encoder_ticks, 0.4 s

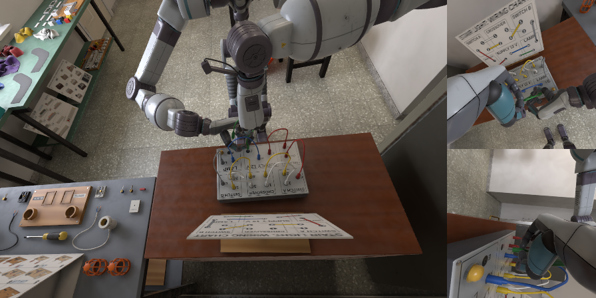R joints 52 45 -37 116 102 -50 -115, 629 -26 105, 63 61 -48, -64 76 12, 0, tips 24 42 133, 29 67 135, 9 56 79. L joints 130 29 -96 106 96 -87 86, 621 -31 267, -49 -9 -87, -85 -15 50, 0, tips 23 -49 134, 28 -64 136, 9 -56 78. Torso joints 462. Base. Camera 1030 -27 799, -49 -12 -86, 3 99 -16
2645,2558,1631,3374,3210,1479,743,0,24,42,133,29,67,135,9,56,79,3531,2378,954,3256,3143,1058,3031,0,23,-49,134,28,-64,136,9,-56,78,462,0,0,2048

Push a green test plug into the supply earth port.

2637,2556,1630,3369,3209,1481,733,1,27,59,125,31,52,127,9,56,79,3525,2383,951,3260,3135,1062,3031,0,26,-59,129,30,-56,131,9,-56,78,462,0,0,2048
